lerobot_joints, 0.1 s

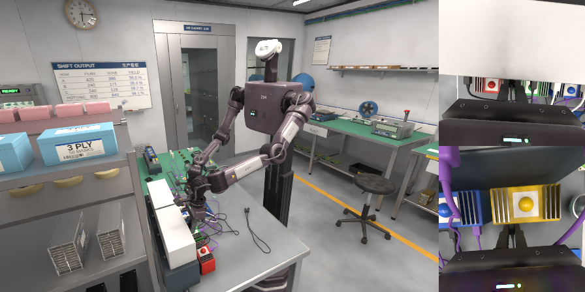R joints 19 10 -31 66 -20 -65 58, 545 -125 33, 26 -6 -96, -19 -98 1, 12. L joints 49 7 -23 38 -45 -60 45, 678 152 143, 25 -5 -97, -21 -98 0, 12. Torso joints 922. Base. Camera 997 784 790, -56 -74 -36, -79 61 -2
{"right_j1.pos": 19.4, "right_j2.pos": 10.0, "right_j3.pos": -30.9, "right_j4.pos": 66.0, "right_j5.pos": -19.5, "right_j6.pos": -65.3, "right_j7.pos": 58.4, "right_grip.pos": 11, "left_j1.pos": 48.8, "left_j2.pos": 6.6, "left_j3.pos": -23.0, "left_j4.pos": 37.5, "left_j5.pos": -44.6, "left_j6.pos": -59.6, "left_j7.pos": 45.1, "left_grip.pos": 11, "t1.pos": 922.2, "forward.pos": 0.0, "left.pos": 0.0, "turn_left.pos": 0.0}

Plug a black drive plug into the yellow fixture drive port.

{"right_j1.pos": 21.4, "right_j2.pos": 9.8, "right_j3.pos": -31.8, "right_j4.pos": 63.3, "right_j5.pos": -18.0, "right_j6.pos": -63.2, "right_j7.pos": 58.0, "right_grip.pos": 0, "left_j1.pos": 51.2, "left_j2.pos": 5.5, "left_j3.pos": -24.0, "left_j4.pos": 33.0, "left_j5.pos": -41.2, "left_j6.pos": -56.8, "left_j7.pos": 42.3, "left_grip.pos": 0, "t1.pos": 921.9, "forward.pos": -0.1, "left.pos": 0.0, "turn_left.pos": 0.0}
